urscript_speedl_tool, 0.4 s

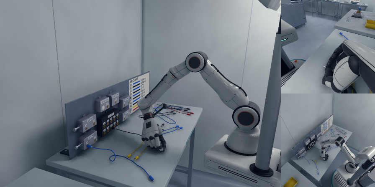R 139 623 1095, 48 87 -13, -26 0 -97, 0, tips 25 52 153, 26 79 156, 9 64 89, -14 61 80, -31 59 72. Base. Camera 1471, 0 26 97, 100 -1 0

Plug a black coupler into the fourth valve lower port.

speedl(in_tool([0.025, -0.007, -0.016, -0.07, 0.00, 0.13]), a=5)
rq_move(255)
set_thumb([0.000, -0.003, 0.000])
set_index([0.000, 0.002, 0.003])
set_middle([0.000, 0.000, 0.000])
set_ring([0.000, 0.000, 0.000])
set_little([0.000, 0.000, 0.000])
set_base([0.000, 0.000, 0.000])
